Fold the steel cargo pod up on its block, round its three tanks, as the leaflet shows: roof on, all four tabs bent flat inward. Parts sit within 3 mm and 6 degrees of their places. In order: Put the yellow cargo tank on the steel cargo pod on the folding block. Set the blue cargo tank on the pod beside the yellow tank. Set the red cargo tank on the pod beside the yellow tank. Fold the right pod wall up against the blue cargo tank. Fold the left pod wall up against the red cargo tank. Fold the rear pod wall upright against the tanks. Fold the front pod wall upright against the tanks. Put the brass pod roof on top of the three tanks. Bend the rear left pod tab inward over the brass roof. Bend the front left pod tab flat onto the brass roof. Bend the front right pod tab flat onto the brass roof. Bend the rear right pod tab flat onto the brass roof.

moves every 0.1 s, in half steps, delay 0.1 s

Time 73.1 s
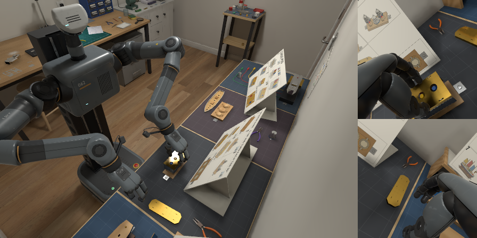C544 R466684342500600500583500445060t517509624i527585625m506585625r487540566e354631344 L505694387500600499417500556040t517483624i526428624m506425624r487458557e498613486

L499502502
L498506501
L499510502
L499512502
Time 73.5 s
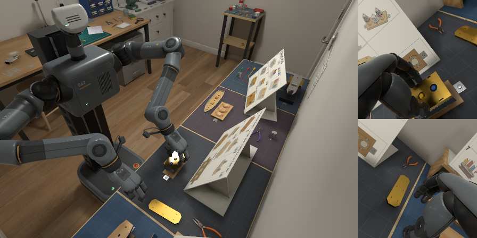C544 R466684342500600500583500445060t517509624i527585625m506585625r487540566e354631344 L505695387500600499417500556040t517483624i526428624m506425624r487458557e498613486

L500510500
L500506500
hold
hold
L500504500501500502500t501487498i500504499m500506498
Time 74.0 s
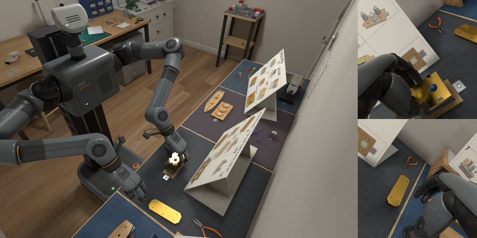C544 R466684342500600500583500445060t517509624i527585625m506585625r487540566e354631344 L505696387500600499417501556040t517483624i526428624m506425624r487458557e498615486

Lt501496499i500497500m500499499r500501503
Lt500505500i501490501m500492501r500502508
Lt500509500i501488501m500490501
Lt500511500i501487501m500491501r500500506
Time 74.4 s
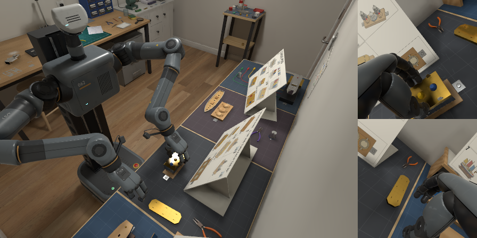C544 R466684342500600500583500445060t517509624i527585625m506585625r487540566e354631344 L505696387499600499417500556045t517484623i526423624m506421624r487459562e498615486

Lt500510500i501494500m500496500r500500503
Lt500507500i500498500
Lt500503500i500501500
L499490502t500498500
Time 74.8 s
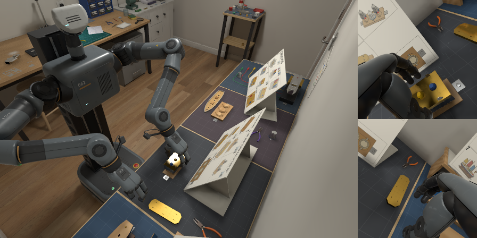C544 R466684342500600500583500445060t517509624i527585625m506585625r487540566e354631344 L505696387499600500417499556064t517495623i527414625m506415625r487460567e498615486

L499476502e495480503
L504470514503500497500t500497500
L511478532508500494500
L514488544510500493500
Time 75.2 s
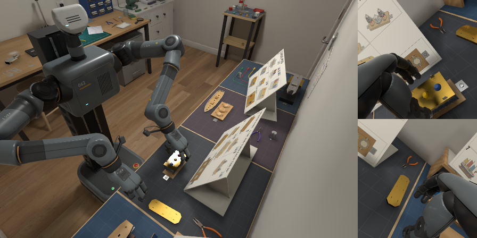C544 R466684342500600500583500445060t517509624i527585625m506585625r487540566e354631344 L505692389501600501417500556061t517492623i527415625m506415625r487460567e497612487

L516492544510500495500
L511496532507500496500
L504500516
hold
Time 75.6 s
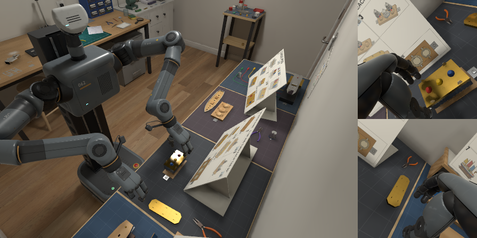C544 R466684342500600500583500445060t517509624i527585625m506585625r487540566e354631344 L508691397505600507417500556060t517492623i527415625m506415625r487460567e498609492

L500500500
hold
L500502500
L500510500
L500516500
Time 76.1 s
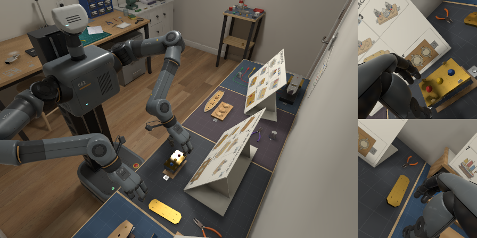C544 R466684342500600500583500445060t517509624i527585625m506585625r487540566e354631344 L508691397505600507417500556060t517492623i527415625m506415625r487460567e498609492

L500516500
L495512503
L490508507500502500500
L486506511
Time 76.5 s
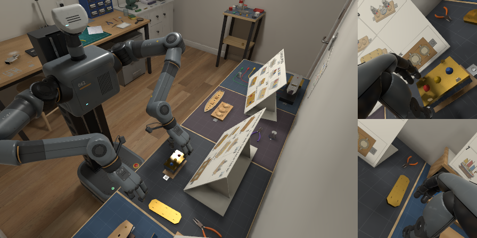C544 R466684342500600500583500445060t517509624i527585625m506585625r487540566e354631344 L508694398505600507417500556061t517492623i527413625m506415625r487460567e498611492

L486506511
L490502507i500503500
L493494504i500504500e498488501
L495490503i500505500
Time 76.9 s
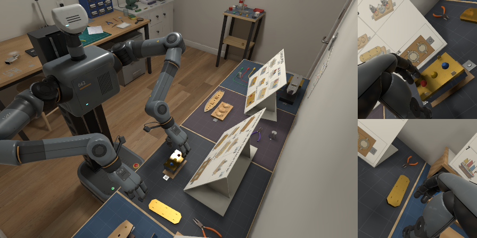C544 R466684342500600500583500445060t517509624i527585625m506585625r487540566e354631344 L506695399505600507418500557062t517492623i527412625m506415625r487460567e498611493

hold
L502502499i500501500
L502512499i500499500
L500518500
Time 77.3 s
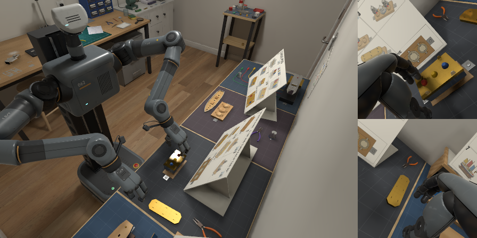C544 R466684342500600500583500445060t517509624i527585625m506585625r487540566e354631344 L505694399505600507418500557060t517492623i527417625m506415625r487460567e498609493

L500516500i500497500
L502514501
Li500495500
L502506501
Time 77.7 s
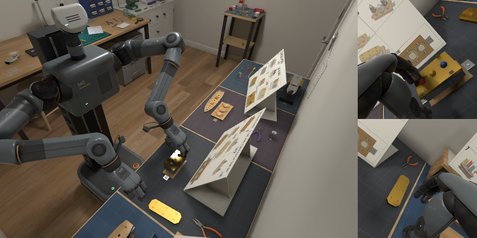C544 R466684342500600500583500445060t517509624i527585625m506585625r487540566e354631344 L505695399506600506418501557059t517492623i527418624m506415625r487460567e498611493

R501502498 L500496500i501494500
L506484493
L513474485
R502498501 L519478477
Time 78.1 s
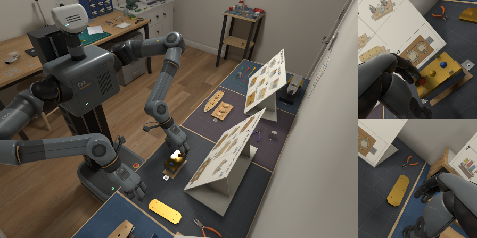C544 R466684342500600500583500445060t517509624i527585625m506585625r487540566e354631344 L506694399505600507418500557061t517492623i527415625m506415625r487460567e498610493

L527490466i500502500
L525502470e495504474
L510510486
L501512498i500501500
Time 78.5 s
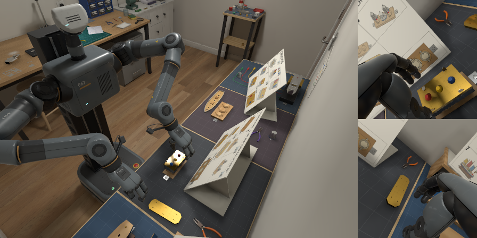C544 R466684342500600500583500445060t517509624i527585625m506585625r487540566e354631344 L510692393505600508418499557061t517492623i527414624m506415625r487460567e497610489

L499514502
L504512499
L510510493
L515510492
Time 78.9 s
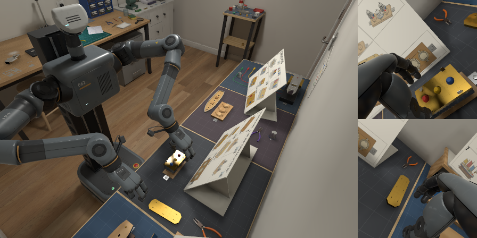C544 R466684342500600500583500445060t517509624i527585625m506585625r487540566e354631344 L511694392505600507418500557063t516494623i527415624m506415625r487460567e497612487

L515510492
L510506495t501496501
L505494497
L502490499t501496500
